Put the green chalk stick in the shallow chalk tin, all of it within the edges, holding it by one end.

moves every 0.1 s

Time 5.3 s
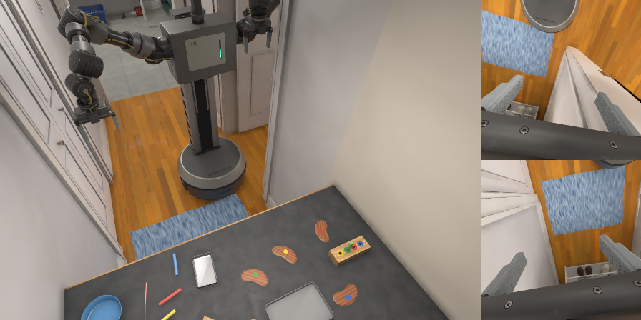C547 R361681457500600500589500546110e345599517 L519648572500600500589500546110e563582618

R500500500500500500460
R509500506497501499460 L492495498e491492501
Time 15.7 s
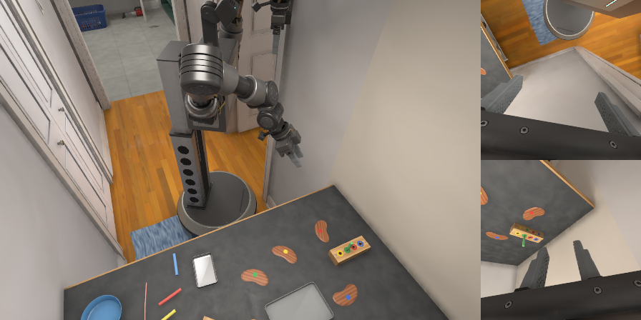C547 R553679417554583485523502597038e476581400 L533617512500600500515500599110e502561574

hold
hold
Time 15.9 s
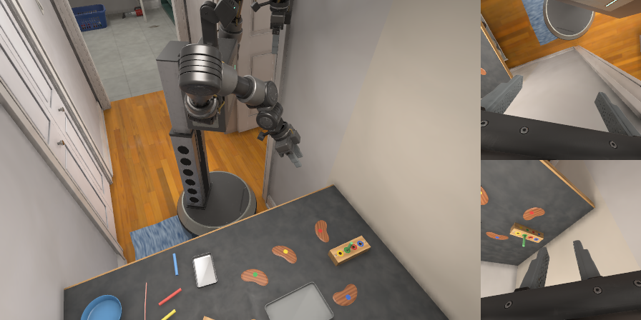C547 R553679417554583485523502597038e476581400 L533617512500600500515500599110e502561574

hold
hold
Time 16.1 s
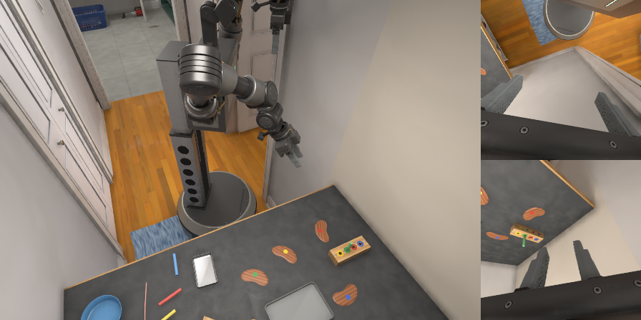C547 R553679417554583485523502597038e476581400 L533617512500600500515500599110e502561574

R506506487500499497500e497519478 B500500500
R512512472499498494500e492537461
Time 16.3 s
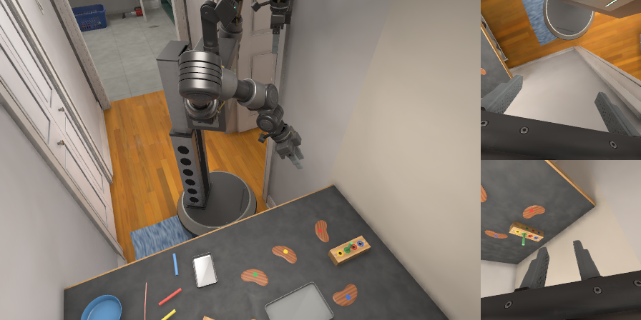C547 R554680414557581486522502597038e475584397 L533617513500600500515500599110e502561574

R517518460500497493500e486550453
R519521455499496492500e481557454
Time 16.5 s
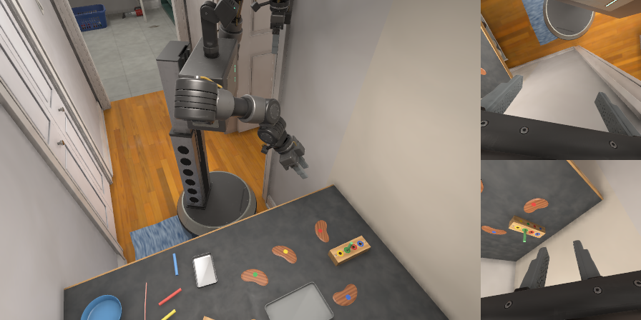C547 R558684405561578487520501598038e473594387 L533617512500600500515500599110e502561574

R520522455499496491500e478563457
R519522456499496491500e477566463
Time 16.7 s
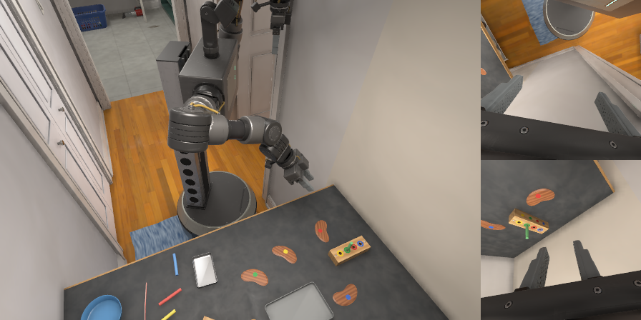C547 R562689396566574489517500599038e469607378 L533617511500600500515500599110e502561574

R519523457499496490500e477567470
R519524457498496490500e479566477
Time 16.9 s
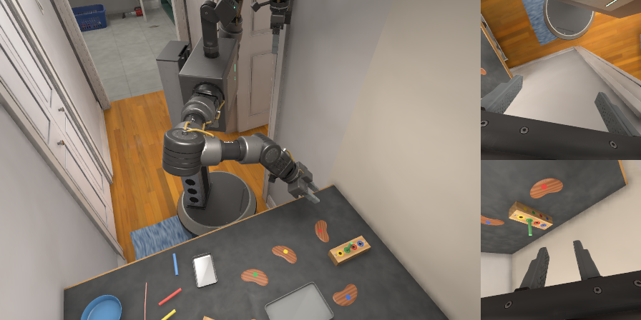C547 R566694387571569490514499599038e464620371 L533617512500600500515500599110e502561574

R519526458499496491500
R519527459499497491500
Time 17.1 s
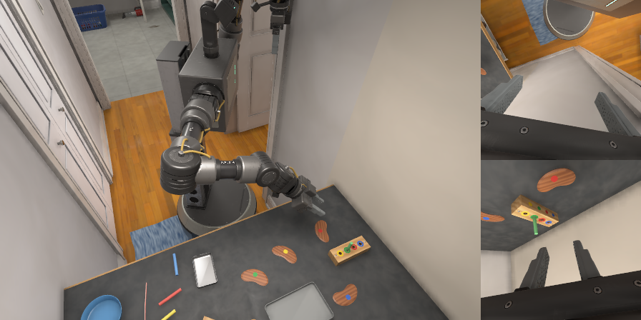C547 R570699378576565492511499599038e460634368 L533617512500600500515500599110e502561574

R519529460499497490500
R519529461498496490500
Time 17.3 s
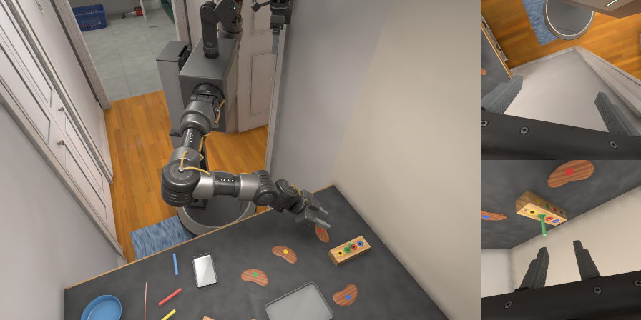C547 R574706370580560494508499600038e458645366 L533617512500600500515500599110e502561574

R522527465498496491500
R525527471499497491500
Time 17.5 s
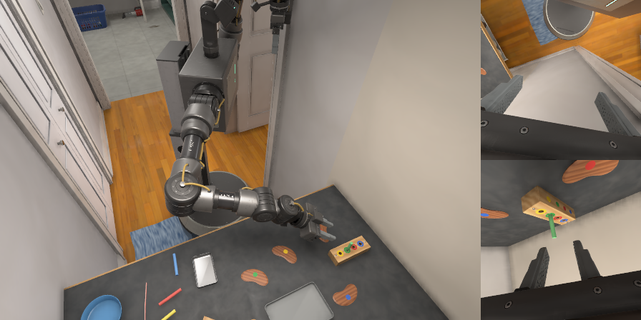C547 R579712363584555496505500600038e458659366 L533617512500600500515500599110e502561574

R529525481500498492500
R531520489499498493500
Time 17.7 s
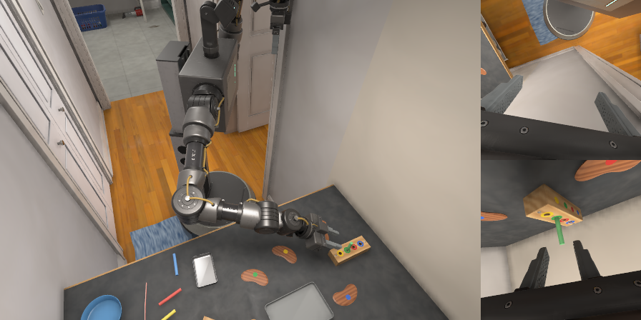C547 R585717359587550497503499600038e461674368 L533617511500600500515500599110e502561574

R529514496499498495500
R524511499
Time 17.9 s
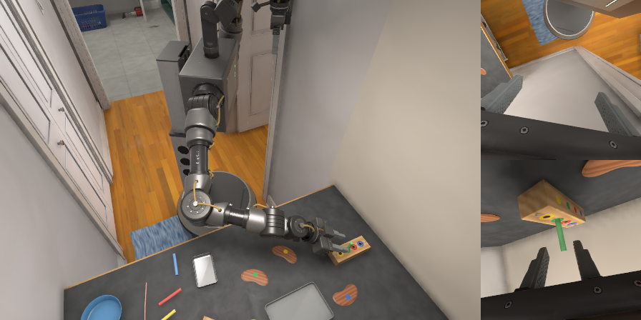C547 R590720359588548499502500600038e466683370 L533617512500600500515500599110e502561574

R519508500
R514506500
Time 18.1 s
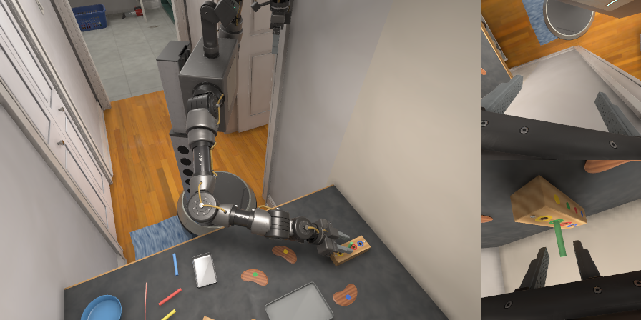C547 R594722359588547498502500600038e471686372 L533617512500600500515500599110e502561574

R508503499
hold
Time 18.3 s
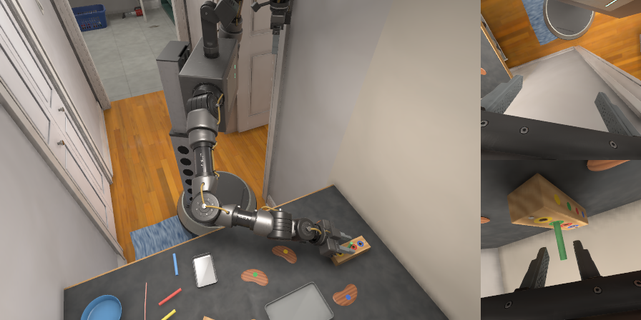C547 R596723359588547498502500600038e473688373 L533617512500600500515500599110e502561574

R500499500
hold
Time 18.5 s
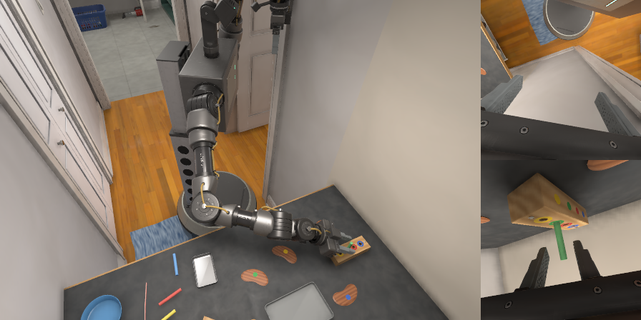C547 R596723359588547498502500600038e473688373 L533617512500600500515500599110e502561574

hold
hold
R500500500500500500470
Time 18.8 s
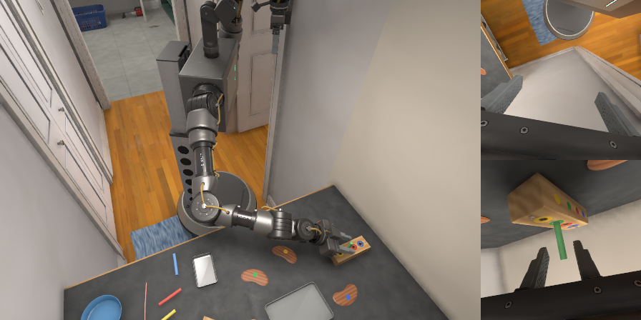C547 R596723359588547498502500600038e473688373 L533617512500600500515500599110e502561574

hold
hold
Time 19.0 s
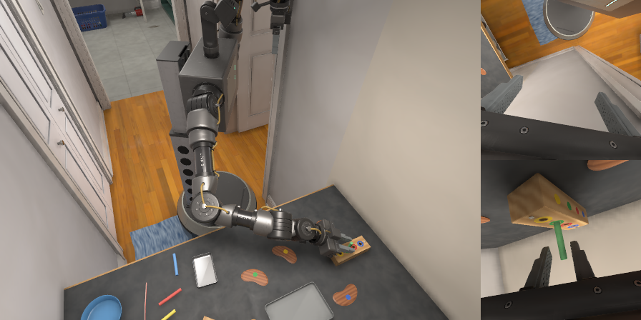C547 R595723359588547498502500600022e473688373 L533617512500600500515500599110e502561574

hold
hold
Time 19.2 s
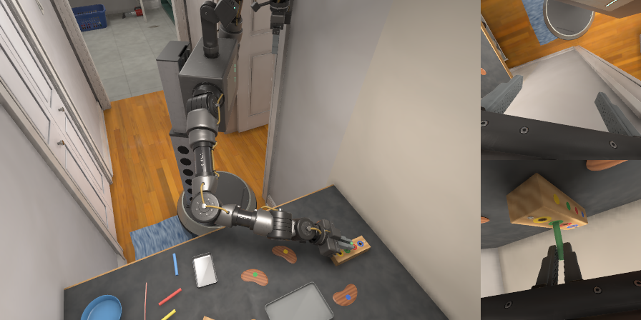C547 R595723359588547498502500600009e473688373 L533617512500600500515500599110e502561574

hold
R500498499
R500490499500500500497
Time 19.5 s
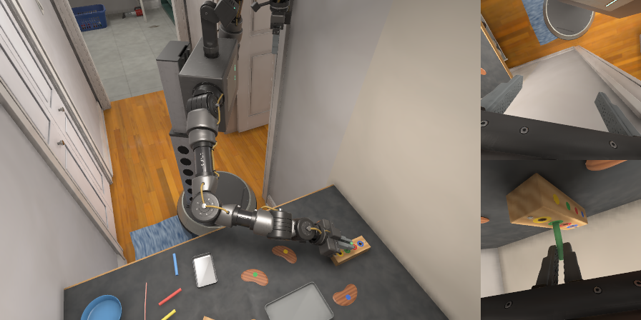C547 R595723359588547499502500600009e473688373 L533617512500600500515500599110e502561574

R500480499
R500468500499500500506
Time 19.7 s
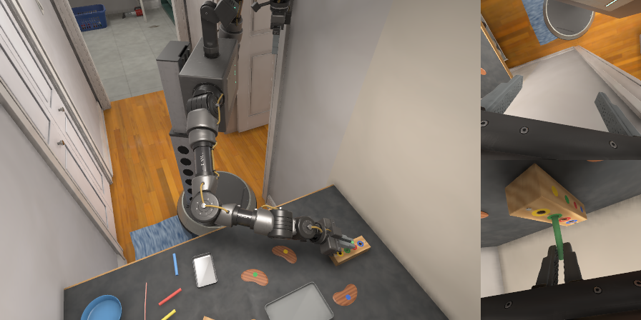C547 R596719359588547499502500600009e473686372 L533617512500600500515500599110e502561574

R497461499500501501500
R485462497504504505500
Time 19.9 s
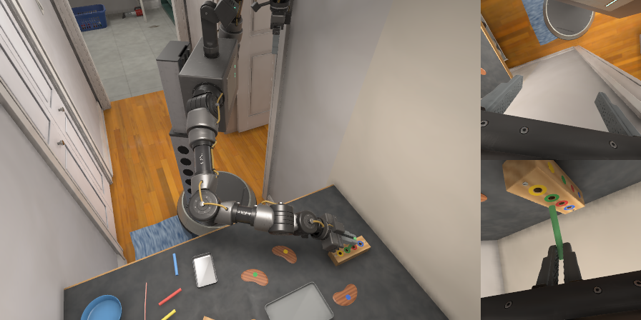C547 R595711358588548498503500600009e473682371 L533617512500600500515500599110e502561574

R470470496508508510500
R458482493510510513500
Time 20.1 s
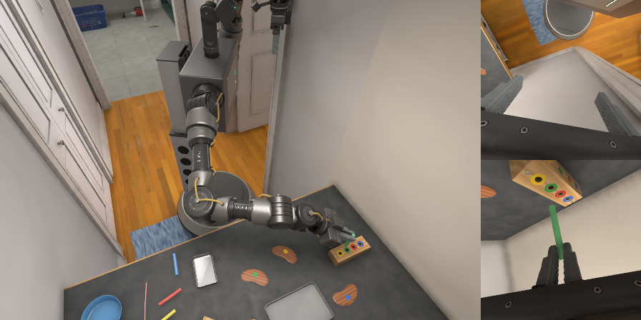C547 R590704357584553496508495600009e470676368 L533617512500600500515500599110e502561574

R451493492510511514500
R448501491511511515500
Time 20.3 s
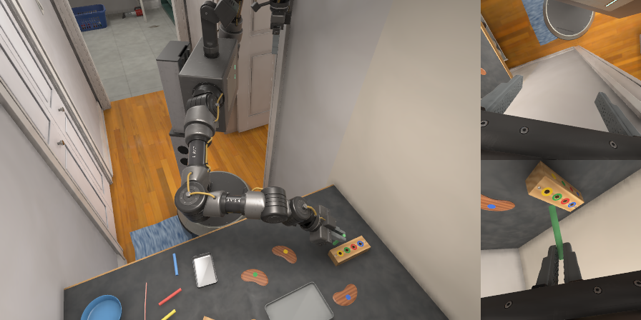C547 R580702356579562493517489598009e464667367 L533617512500600500515500599110e502561574

R447504491511510515500e473425498
R448505492511510514500e476420503
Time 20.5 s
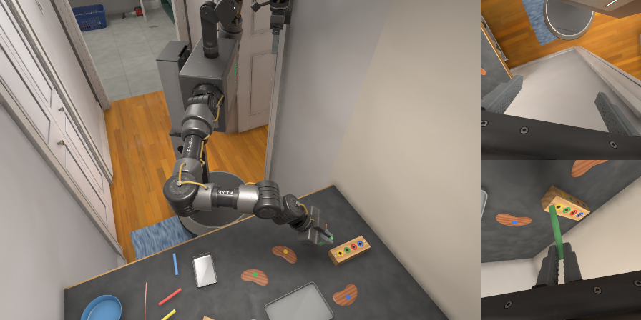C547 R569703353571570493526484595009e458653366 L533617512500600500515500599110e502561574

R447505493511510514500e481433508
R447505492511511514500e485455509
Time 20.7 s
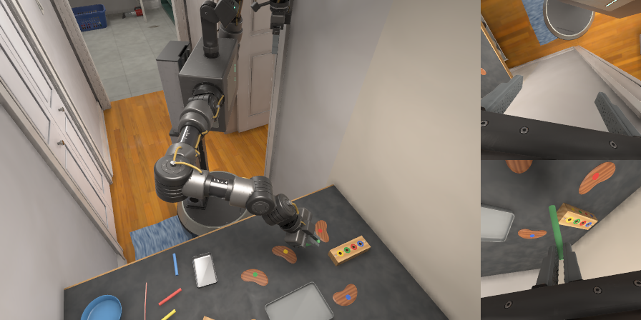C547 R558704352564577493535479591009e454638367 L533617512500600500515500599110e502561574

R447507491510511515500e487466509
R448507490511511514500
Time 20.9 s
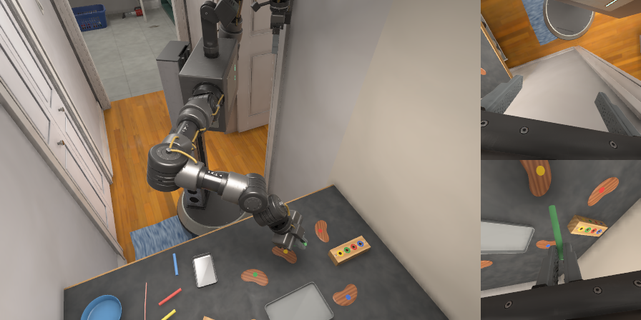C547 R547705350555584494544477587009e451631369 L533617512500600500515500599110e502561574

R448507491511510514500
R448506491510510514500
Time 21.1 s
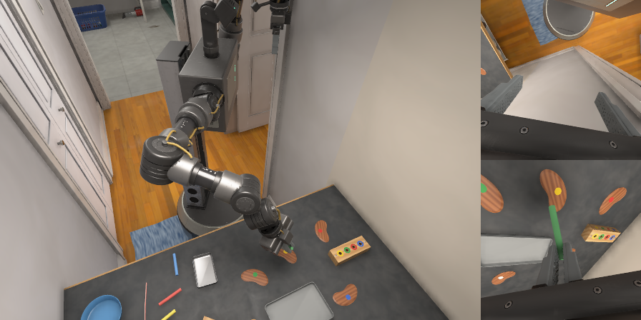C547 R536707348546589497553475581009e448626371 L533617512500600500515500599110e502561574

R449505491510511514500
R449506492511511514500
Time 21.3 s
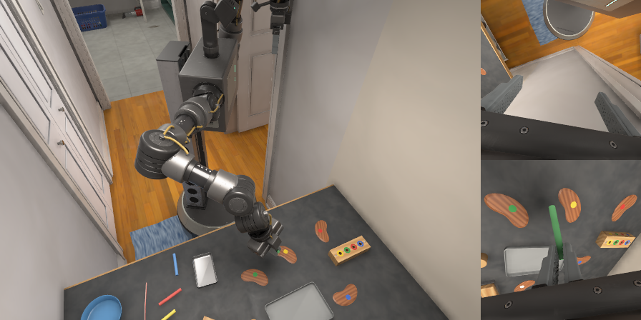C547 R526708346537593500562475575009e446623373 L533617512500600500515500599110e502561574

R448506492511510515500
R448506491510510515500
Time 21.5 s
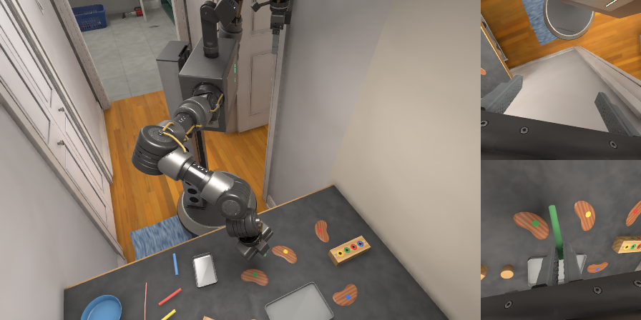C547 R515709344528596505570476568009e446620374 L533617512500600500515500599110e502561574

R449506491510511514500
R449506491510511514500e509493501
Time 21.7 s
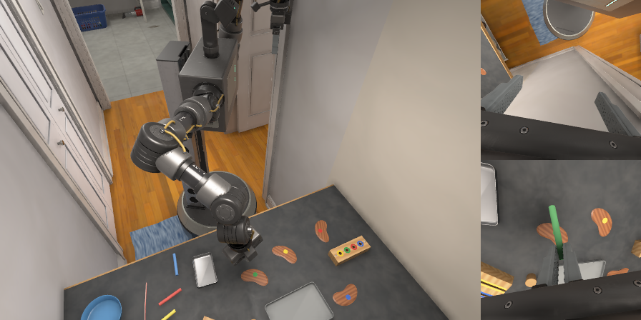C547 R504710342519598511577479560009e446619374 L533617512500600500515500599110e502561574

R449507492511510514500e513495500
R449510492511510514500
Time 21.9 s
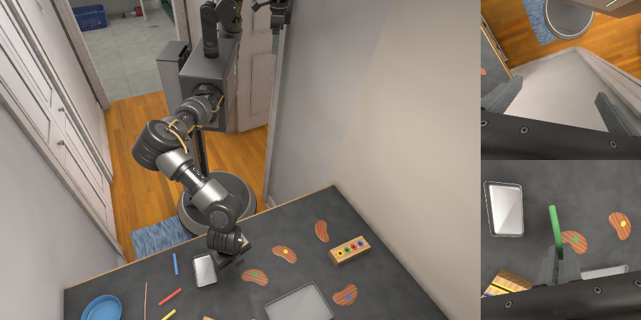C547 R493712340510598517583482553009e448617374 L533617512500600500515500599110e502561574

R450514492510511514500
R454520492510511514500
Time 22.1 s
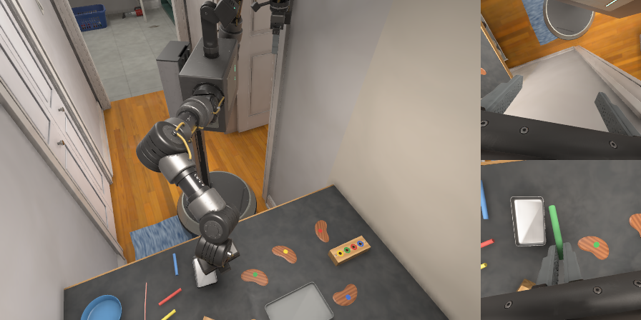C547 R483714338502597524589487544009e452619373 L533617512500600500515500599110e501561574

R459526493510510514500
R471530495509509513500
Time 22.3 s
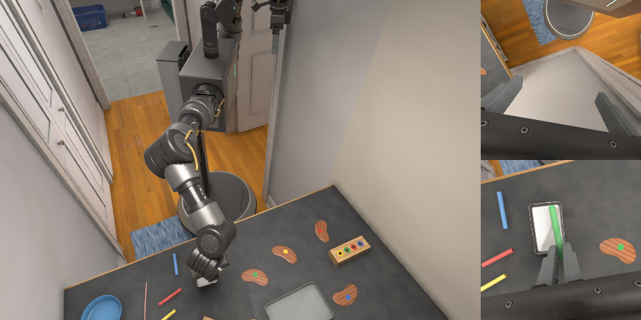C547 R474719337495595531593493537009e457624371 L533617512500600500515500599110e501561574

R483530497507507510500
R492520499504504506500
